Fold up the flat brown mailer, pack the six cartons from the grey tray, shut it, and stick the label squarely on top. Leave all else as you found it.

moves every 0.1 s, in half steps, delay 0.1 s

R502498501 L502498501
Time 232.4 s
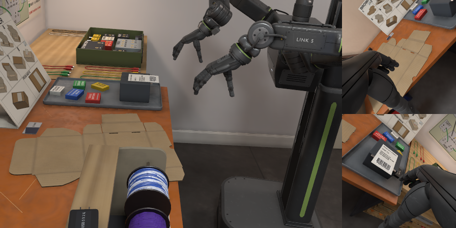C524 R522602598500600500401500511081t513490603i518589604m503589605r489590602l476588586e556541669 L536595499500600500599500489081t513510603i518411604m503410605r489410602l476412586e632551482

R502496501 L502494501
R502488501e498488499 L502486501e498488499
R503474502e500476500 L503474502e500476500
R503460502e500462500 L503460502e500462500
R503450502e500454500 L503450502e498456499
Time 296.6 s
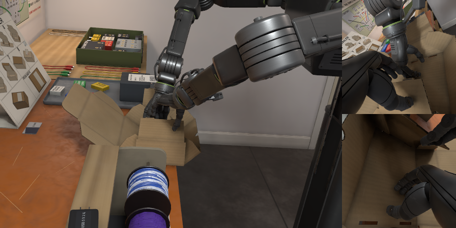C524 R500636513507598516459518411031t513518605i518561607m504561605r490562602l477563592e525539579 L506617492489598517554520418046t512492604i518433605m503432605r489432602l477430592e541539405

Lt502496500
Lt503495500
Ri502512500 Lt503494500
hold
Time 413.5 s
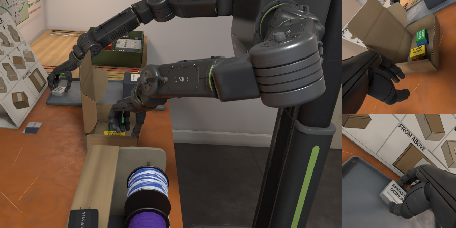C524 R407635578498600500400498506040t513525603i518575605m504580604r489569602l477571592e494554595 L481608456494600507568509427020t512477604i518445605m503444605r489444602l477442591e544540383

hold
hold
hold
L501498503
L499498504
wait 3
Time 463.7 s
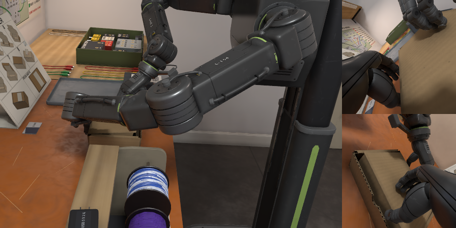C524 R479620507504600502416505446044t512511605i517567605m503567605r490568602l477569592e489543588 L446630499495593537512538408034t513484604i517437605m503437605r490436602l477434592e506574420

hold
L502498501
hold
hold
R504482501t500498500i500502500m500502500r500502500l500503500 L494490498t500497500i500503500m500504500r500504500l500503500
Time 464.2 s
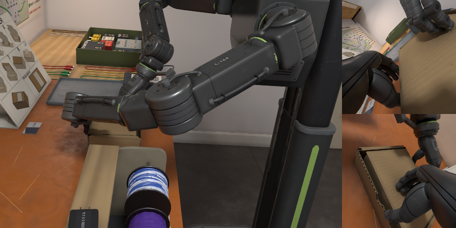C524 R480621506510599506416512446044t512511605i517568605m503567605r490568602l477569592e488542585 L446630499495593537512538408034t513484604i517437605m503437605r490436602l477434592e506574421

R504462505i500503500 L486480496t500496500i500504500m500505500r500505500l500508500
R505444518i500502500m500502500e509456520 L482456491i500504500m500505500r500505500l500506500e491472503
R509436534 L487434484t500496500i500504500m500505500r500506500l500504500
R513430556 L494422477498498499500i500504500l500503500
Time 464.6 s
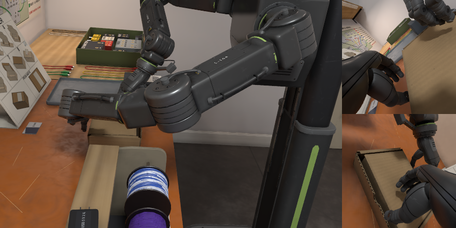C524 R480616507510599506416512446048t512509605i518570605m503569605r490570602l477572592e489538587 L444627498495593538512538408027t513481604i517441605m503442605r490441602l477440592e506572421

R513428575499502502500 L498422470498496499500t500497500i500504500
R500434584498502506500 L500430464497488498500t500501500i501500500
R482446582495504511500 L498438456492482497500t501491498i500504499m500503499
R457464577492506516500e562492584 L498450444491474496500t500499500i500501500m500501500e517444452
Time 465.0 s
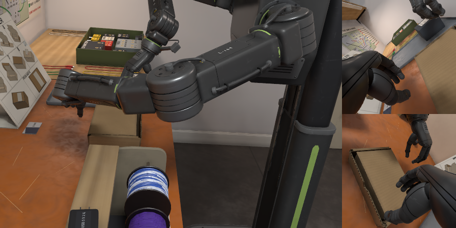C524 R482603519508600505416510447048t512509605i518570605m503570605r490570602l477572592e496530600 L443613493494593536515537408021t513478604i517445605m503445605r490445602l477443592e506564415

R434478572487508523500e561508575 L498458437489468495500t500495499i500503499m500502499
R416490567484510528500e553522561 L497466431487462494500t501487496i500507498m500504499
R407496566485512531500 L498470430487462494500t500499500i500500501m500499500
R404500566484512532500 L498472430486462496500t499505502i500497501
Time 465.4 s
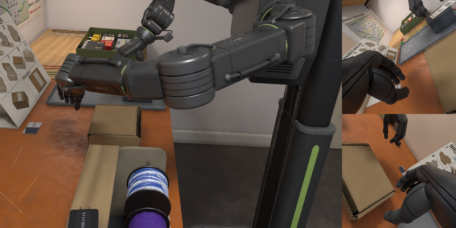C524 R468598533493600496413493451049t512509605i518570605m503570605r490570602l477572592e509532617 L442605480490596527536529411006t514468602i517451604m503449604r490445602l477443592e511550404

R409500562484512532500 L498474434486464496500m500497501
R438500543 L499480454491474496500
R470500521494504513500
R492500505
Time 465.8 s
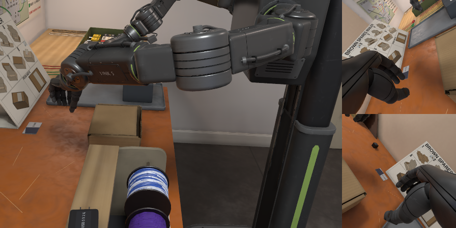C524 R454598542478597489413476458049t512509605i518570605m503570605r490570602l477572592e514537622 L441601470488598519553522418017t512475604i518446605m503446605r490445602l477443592e515543400

hold
hold
hold
hold
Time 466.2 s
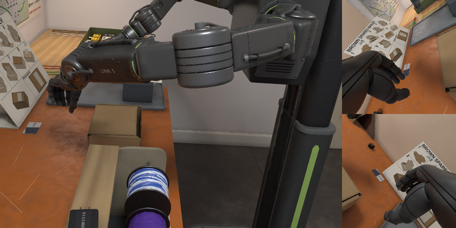C524 R453598542476596489413473458049t512509605i518570605m503570605r490570602l477572592e515538622 L441601469488598518554521419017t512476605i518446605m503446605r490445602l477443592e515542400

hold
R501498498
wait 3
Ri500501500
Rt500495500i501506501m500503500r500495499
Rt500489500i501512501m501510501r500477490l502485499
Rt501484499i502513500m501516501r501468474l505465486
Rt501486498i502512498m502516499r502472462l505463467
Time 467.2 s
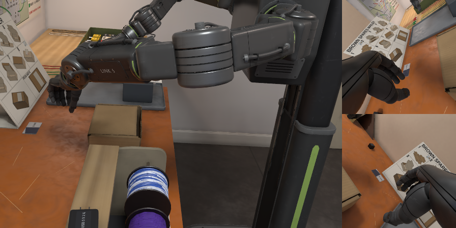C524 R453598542476596489413473458059t512504605i518577606m504574606r490561600l478568593e514538622 L441601469488598518554521419017t512476605i518446605m503446605r490445602l477443592e515542400

Rm501510499r501487466l502480463
Rt500496499r501496483l501496474
Rl500500491
Rr500500498l500500498
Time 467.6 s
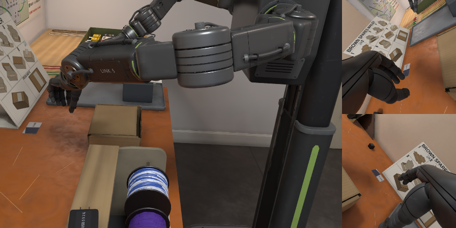C524 R453598542476596489413473458081t513490603i520589604m505589605r491533559l482533554e514538622 L441601469488598518554521419017t512476605i518446605m503446605r490445602l477443592e515542400

Rr500501497l500500498
Rr500500498 B499500500
Rr500500499 B490500500
Rr500500499 B475500500
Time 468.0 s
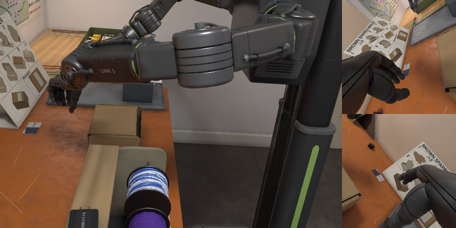C524 R453599542476596489413474458081t513490603i520589604m505589605r492533556l482533551e515538622 L441601469489598518554521419017t512476605i518446605m503446605r490445602l477443592e515542400

B460500500
B450501500
B446501500
B449501500
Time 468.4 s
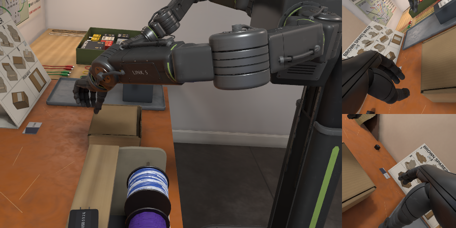C524 R472598543476596489413473458081t513490603i520589604m505589605r492534555l482533551e530538623 L460600470488598518554521419017t512476605i518446605m503446605r490445602l477443592e531542400

B457500500
B470500500
B486500500
hold
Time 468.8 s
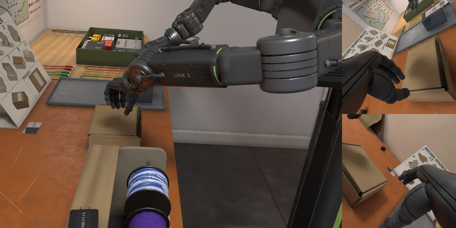C524 R489598544476596489413473458081t513490603i520589604m505589605r492534555l482533551e549538623 L477600471488598518554521419017t512476605i518446605m503446605r490445602l477443592e549543402

hold
hold
hold
hold
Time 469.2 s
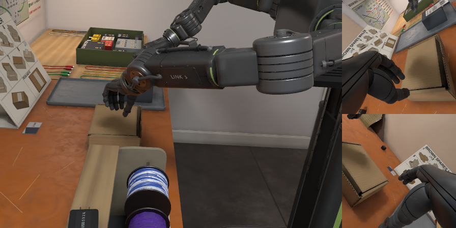C524 R487599544476596489413474458081t513490603i520589604m505589605r492534555l482533551e549538623 L475601471489598518554521419017t512476605i518446605m503446605r490445602l477443592e549543401

hold
hold
hold
hold
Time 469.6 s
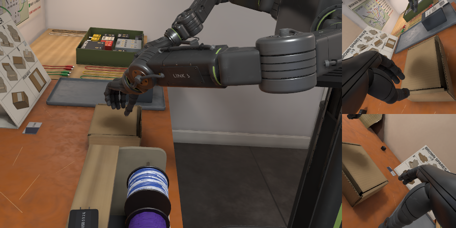C524 R487598544476596489413473458081t513490603i520589604m505589605r492534555l482533551e549538624 L476601471488598518554521419017t512476605i518446605m503446605r490445602l477443592e549542401

hold
hold
hold
hold
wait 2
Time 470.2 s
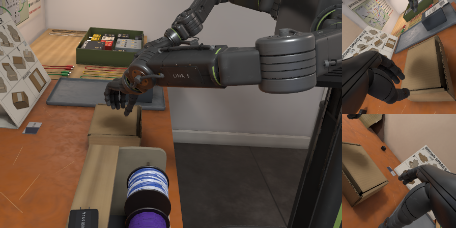C524 R487598544476596489413473458081t513490603i520589604m505589605r492534555l482533551e549538624 L476601471488598518554521419017t512476605i518446605m503446605r490445602l477443592e549542401

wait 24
R524504537497506512500t500510502i500492501m500495500
R547510574494512524500t500516502i500486501m500489500
R565512602490518534500t500516501i500486501m500488500
R570512608489518538500t500511500i500489500m500488500
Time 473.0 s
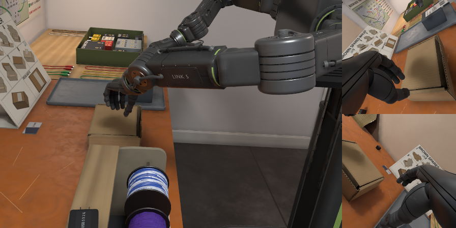C524 R492599551467594488414465463066t513501605i520578605m505582605r492534555l482533551e556541628 L476601471489598518554521419017t512476605i518446605m503446605r490445602l477443592e549542401

R569514610489518538500t500510500i500490500m500488500
R569516607492518538500i500496500m500489500
R569516607490518537500t500504500i500496500m500495500
R568518604490520537500t500503500
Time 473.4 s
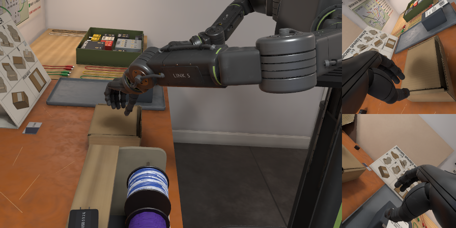C524 R503601571445582488421444475042t513513605i520568606m505567605r492534555l482533551e581546638 L476601471488598518554521419017t512476605i518446605m503446605r490445602l477443592e549543401

R558528595489520538500t501514498i499492499m500495499r500500498l500500498
R541544579491520539500t500504499i500497499m500497499r500501500l500500499
R515564550490518541500t500496500i500501500m500499500r500500501
R490580522491516539500r500500501e387568479
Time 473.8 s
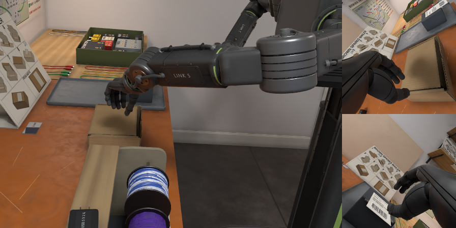C524 R511608588424564492437423490033t513518604i520563605m505564605r492534555l482533549e590547639 L476601471488598518554521419017t512476605i518446605m503446605r490445602l477443592e549543401

R473578501493512529500e390578471
R468564494495508516500m500501500e423568471
R477536495497506508500e460542481
R491516496
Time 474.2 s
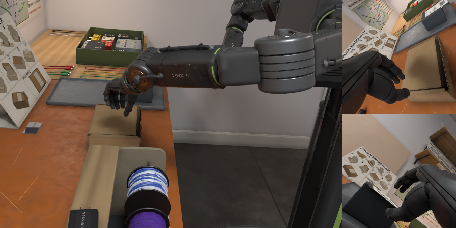C524 R506619589416553494447415496039t513513605i520565605m505565605r492534555l482533549e577556636 L475601471489598518554521419017t512476605i518446605m503446605r490445602l477443592e549543401

hold
hold
hold
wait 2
R488500500
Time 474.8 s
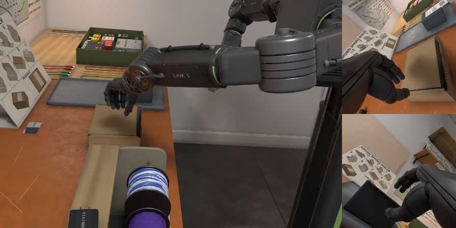C524 R505620589415553495448415497040t513513605i520565605m505566605r492534555l482533549e575559635 L476601471488598518554521419017t512476605i518446605m503446605r490445602l477443592e549542401

R477502499e497508498
R466502497e496516495
R466504497e496516495
R466502497
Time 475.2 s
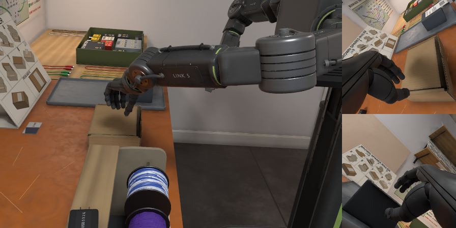C524 R501621589415553495447415497040t513513605i520565605m505566605r492534555l482533549e574560634 L476601471488598518554521419017t512476605i518446605m503446605r490445602l477443592e549543401

R468502498
R478500497
hold
hold
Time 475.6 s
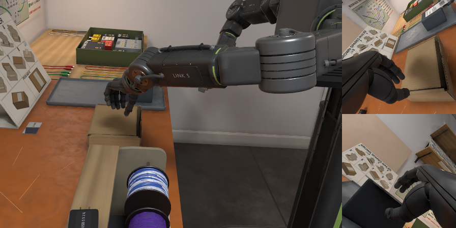C524 R495621588415553495447415497040t513513605i520565605m505566605r492534555l482533549e572562633 L476601471488598518554521419017t512476605i518446605m503446605r490445602l477443592e549543401

hold
Rt500503500i500497500m500498500
Rt500506500i500495500m500495500
Ri500495500
Rt500505500i500495500m500495500
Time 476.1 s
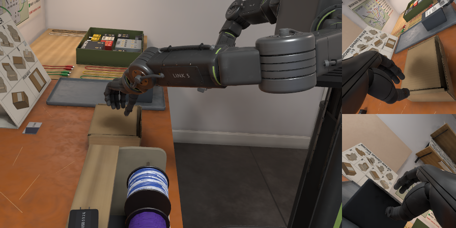C524 R495621588415553495447415497033t513517605i520562605m505562605r492534555l482533549e572562633 L476601471488598518554521419017t512476605i518446605m503446605r490445602l477443592e549543401

Rt500504500i500495500m500495500
Rt500504500i500495500m500495500
Rt500505500i500495500m500495500
Rt500505500i500495500m500495500
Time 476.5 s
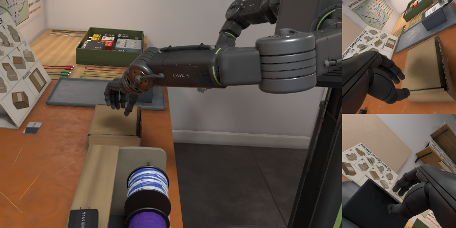C524 R495621588415553495447415497020t513522605i520555605m505556605r492534555l482533549e572562633 L476601471488598518554521419017t512476605i518446605m503446605r490445602l477443592e549543401

Rt500505500i500495500m500495500
Rt499505500i500495500m500495500
Rt499505500i500494500m500495500
Rt500505500i500494500m500495500
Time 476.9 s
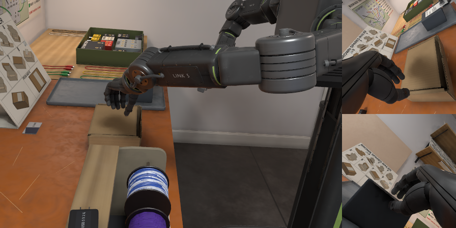C524 R495621588415553495447415497009t513528605i520549606m505550605r492534555l482533549e572562633 L476601471488598518554521419017t512476605i518446605m503446605r490445602l477443592e549543401

Rt500505500i500494500m500495500
Rt500505500i500499499m500495500
Rt500507500m500500499
Rt501506498i499494498m500497498
